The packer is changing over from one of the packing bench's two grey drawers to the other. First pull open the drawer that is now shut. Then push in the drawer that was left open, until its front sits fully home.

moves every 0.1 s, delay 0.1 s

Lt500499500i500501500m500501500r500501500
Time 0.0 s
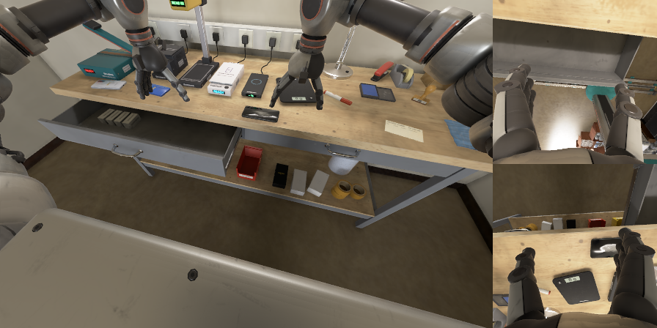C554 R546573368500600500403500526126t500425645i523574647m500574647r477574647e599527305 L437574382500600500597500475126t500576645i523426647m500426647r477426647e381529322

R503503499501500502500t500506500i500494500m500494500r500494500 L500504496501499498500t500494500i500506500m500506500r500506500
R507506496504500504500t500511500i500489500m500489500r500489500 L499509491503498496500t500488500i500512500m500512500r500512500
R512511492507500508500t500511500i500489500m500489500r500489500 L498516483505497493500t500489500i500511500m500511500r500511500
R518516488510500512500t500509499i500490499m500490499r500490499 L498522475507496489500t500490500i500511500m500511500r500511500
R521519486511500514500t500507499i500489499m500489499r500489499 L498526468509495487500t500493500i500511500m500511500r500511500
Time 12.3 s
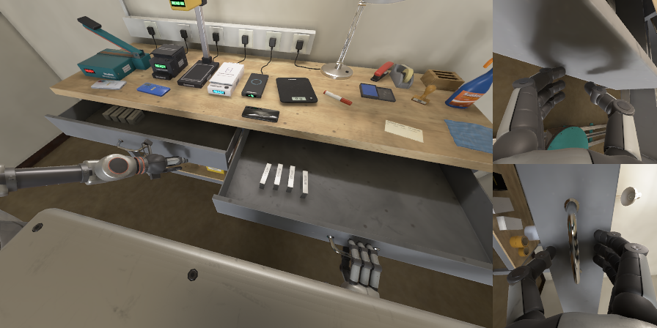C554 R582631269528500596500400500060t500461645i523537647m500538647r477537647e639600191 L436636357555562556581445482029t500524645i523477647m500477647r477477647e352554278

R496500483 L504499512505499501500
R495500479 L505500516507498501500
R494500477 L506500521509497502500e509499523
R493500477 L507501524510496503500e510502525
R494501480 L508501530513495504500e513507529
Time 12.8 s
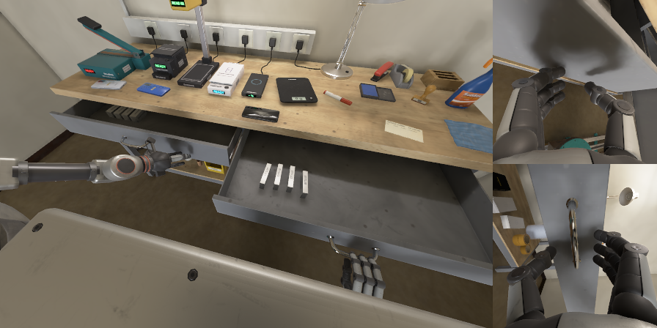C554 R579631260528500596500400500060t500461645i523537647m500538647r477537647e638599187 L438636364552557564583449478029t500524645i523477647m500477647r477477647e354553287

R496500484 L510501534516495504500e515511531
R497500489 L512501538517495504500e519515534
R498500493 L512502539517494504500e520518532
R499500496 L511501540517494504500e522523529
L511502539517494504500e524525527
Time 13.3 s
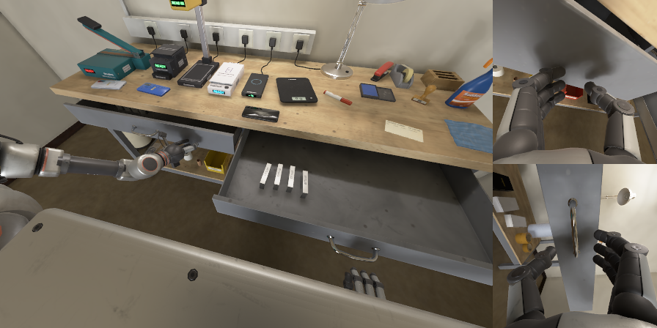C554 R577631252528500596500400500060t500461645i523537647m500538647r477537647e637599184 L443636383542539582588461473029t500524645i523477646m500477647r477477647e364560304

L511501537516494504500
L510501533514495504500
L508501528510496502500
L507500523505498501500
R500500500 L505500518
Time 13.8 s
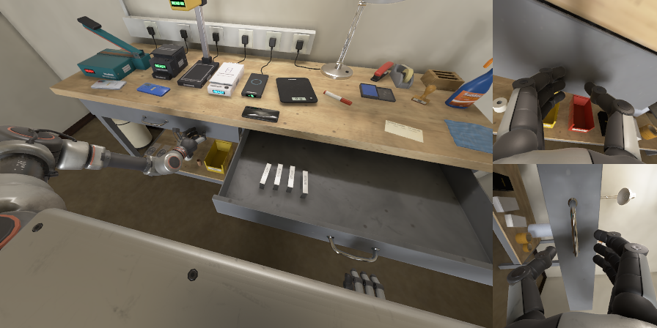C554 R577631251528500596500400500060t500461645i523537647m500538647r477537647e636599184 L449636400532518593593474473029t500524645i523477647m500477647r477477647e377571316

L503500514
L503501511
L502500508
L501500506
L502500507
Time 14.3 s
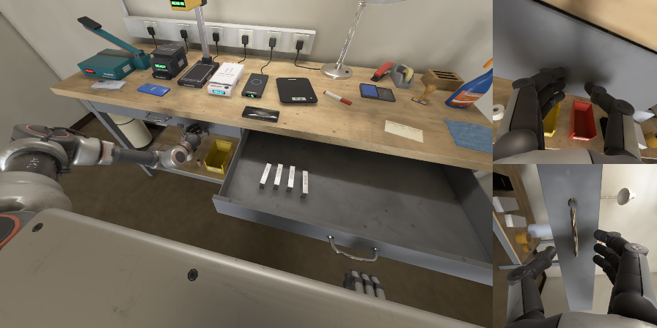C554 R577631251528500596500400500060t500461645i523537647m500538647r477537647e636599184 L451636409531516594593475473029t500524645i523478646m500477647r477477647e381572320

hold
L503499506i500497502
Li500497503
Li500496503
Li500496504
Li500495504
R501501502
hold
